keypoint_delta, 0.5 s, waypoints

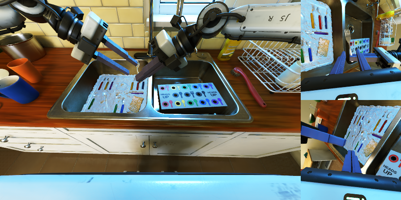R -41 252 306, -73 68 3, 66 70 28, 1. L -77 222 333, 70 70 13, 69 -71 13, 40. Base. Head 0 52. Camera 490, 0 79 62, 100 0 0

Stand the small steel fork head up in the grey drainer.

R502501502502503500496497498 L526526506499500499499500499 B500500500
